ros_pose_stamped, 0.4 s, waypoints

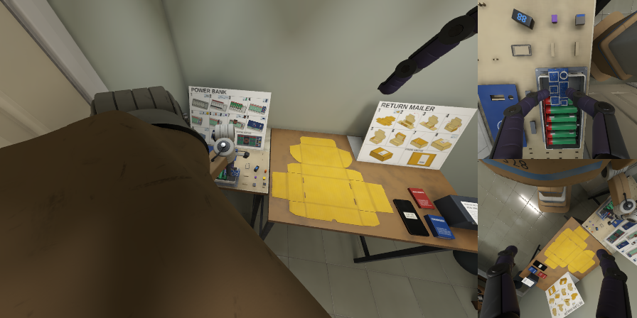R 278 57 600, 0 0 -100, 0 100 0, 126, tips 0 -74 146, 0 74 147. L 229 448 50, 5 -4 -100, -61 -79 0, 25, tips 0 21 146, 0 -21 146. Base. Head 60 52. Camera 51 67 684, 30 53 -79, 87 -50 0
right_pose: {position: {x: 0.2780, y: 0.0573, z: 0.5999}, orientation: {x: 0.000, y: 1.000, z: 0.000, w: 0.000}}
right_gripper: {position: 0.1261}
right_thumb: {thumb_x: 0.0000, thumb_y: -0.0744, thumb_z: 0.1461}
right_index: {index_x: 0.0000, index_y: 0.0737, index_z: 0.1467}
left_pose: {position: {x: 0.2286, y: 0.4478, z: 0.0504}, orientation: {x: 0.945, y: -0.325, z: 0.028, w: 0.011}}
left_gripper: {position: 0.0253}
left_thumb: {thumb_x: 0.0000, thumb_y: 0.0213, thumb_z: 0.1462}
left_index: {index_x: 0.0000, index_y: -0.0206, index_z: 0.1465}
base: {forward: 0.0000, left: 0.0000, turn_left: 0.000}
head: {pan: 1.047, tilt: 0.916}

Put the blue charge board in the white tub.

right_pose: {position: {x: 0.2778, y: 0.0571, z: 0.5999}, orientation: {x: 0.000, y: 1.000, z: 0.001, w: 0.000}}
right_index: {index_x: 0.0000, index_y: 0.0736, index_z: 0.1468}
left_pose: {position: {x: 0.2290, y: 0.4475, z: 0.0418}, orientation: {x: 0.945, y: -0.325, z: 0.027, w: 0.011}}
left_gripper: {position: 0.0262}
left_thumb: {thumb_x: 0.0000, thumb_y: 0.0215, thumb_z: 0.1463}
left_index: {index_x: 0.0000, index_y: -0.0213, index_z: 0.1468}
base: {forward: -0.0001, left: -0.0001, turn_left: 0.000}
